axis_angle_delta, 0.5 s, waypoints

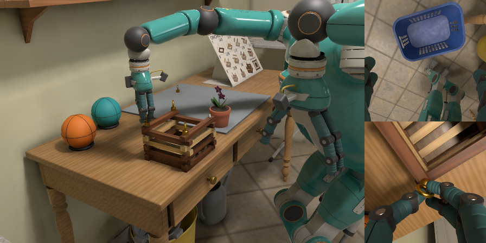R 619 14 149, 1 -2 -100, -37 93 -2, 0, tips 0 -7 146, 12 9 147, -12 7 147. L 310 424 219, 0 0 -100, 56 -83 1, 126, tips 0 75 145, 12 -74 147, -12 -74 147. Base. Camera 551 946 514, -5 -92 -39, -100 7 -5

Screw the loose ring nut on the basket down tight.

right position: -0.2 -0.7 -0.1; rotation: 0.01 -0.02 -1.00 63.8; gripper: 0.0; thumb: 0.0 0.9 -0.4; index: 0.0 -0.8 -0.3; middle: 0.0 -0.6 -0.2
left position: 0.0 0.0 0.0
base: 0.0 0.0 0.0
